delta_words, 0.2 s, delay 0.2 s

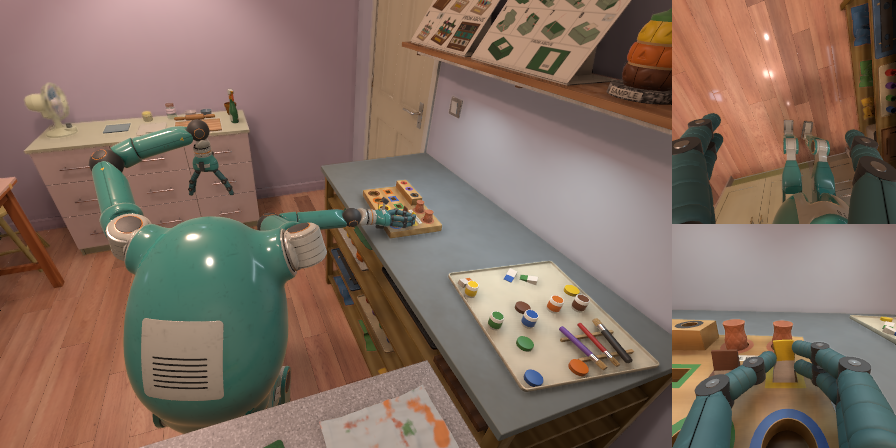R 294 738 1131, 97 11 20, 21 -10 -97, 17, tips 0 -17 145, 12 17 146, -12 18 146. L -464 647 1159, 0 100 0, 100 0 -4, 126, tips 0 75 145, 12 -74 147, -12 -74 147. Base. Camera 796, 1 56 83, 100 -1 0

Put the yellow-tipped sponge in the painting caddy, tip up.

R left 2 down 6 near 4 tipaway 3 tipleft 1 close 2t500501500i500500499m500499500 L right 0
